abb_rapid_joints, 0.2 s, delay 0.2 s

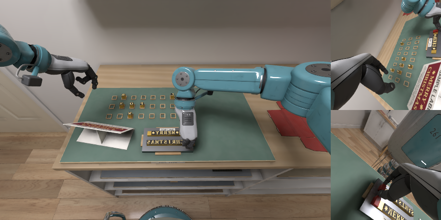R joints 88 18 -100 86 116 -91 -113, 373 -77 52, 1 -1 -100, -100 1 -1, 9, tips 15 31 125, 15 64 125, 7 44 64. L joints 97 69 -87 116 83 -57 15, 486 254 193, 0 0 -100, -82 58 0, 19, tips 15 -23 124, 15 -70 125, 6 -43 74. Torso joints 310. Base. Head 0 52. Camera 143 0 519, 62 0 -78, 0 -100 0
T_ROB_R: MoveAbsJ [87.8,17.5,-100.1,85.6,115.7,-90.8,-113.4], vmax, fine, tool0;
T_ROB_R: g_MoveTo 8.6;
T_ROB_R: Set_thumb [15.2,30.5,124.5];
T_ROB_R: Set_index [15.4,64.0,125.1];
T_ROB_R: Set_middle [6.8,44.2,64.5];
T_ROB_L: MoveAbsJ [97.4,68.8,-86.7,116.2,82.8,-57.1,14.5], vmax, fine, tool0;
T_ROB_L: g_MoveTo 18.9;
T_ROB_L: Set_thumb [15.4,-22.9,123.9];
T_ROB_L: Set_index [15.3,-70.4,125.0];
T_ROB_L: Set_middle [6.2,-43.3,74.2];
Set_torso [310.2];
Set_base [0.0,0.0,0.0];
Set_head [-0.1,51.6];

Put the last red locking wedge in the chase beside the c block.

T_ROB_R: MoveAbsJ [88.2,17.6,-99.8,85.7,116.0,-91.2,-113.2], vmax, fine, tool0;
T_ROB_R: g_MoveTo 13.0;
T_ROB_R: Set_thumb [15.1,28.0,124.5];
T_ROB_R: Set_index [15.4,67.5,125.3];
T_ROB_R: Set_middle [6.7,44.2,64.4];
T_ROB_L: g_MoveTo 19.1;
T_ROB_L: Set_thumb [15.6,-22.8,123.9];
T_ROB_L: Set_index [15.2,-70.1,125.0];
T_ROB_L: Set_middle [6.0,-43.6,74.0];
Set_base [0.0,0.1,0.0];
Set_head [-0.3,51.5];
